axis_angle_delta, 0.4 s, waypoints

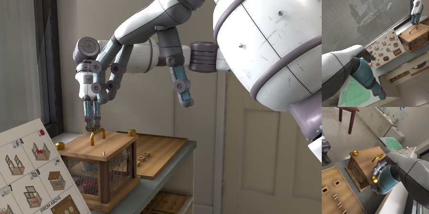R 833 33 191, 3 -2 -100, -43 90 -3, 30, tips 21 33 153, 34 83 154, 9 83 154. L 460 546 411, 0 1 -100, -100 2 0, 119, tips 21 14 152, 30 -130 154, 6 -130 154. Base. Camera 230 1171 543, 30 -93 -23, -95 -31 0

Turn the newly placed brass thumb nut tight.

right position: 0.0 0.2 -0.2; rotation: -0.02 0.02 1.00 38.0; gripper: 2.0; thumb: 0.1 0.5 0.0; index: 0.0 -0.4 0.0; middle: 0.0 -0.5 0.0
left position: 0.0 0.1 0.0; rotation: -0.96 -0.27 -0.04 0.1
base: 0.0 0.0 0.0
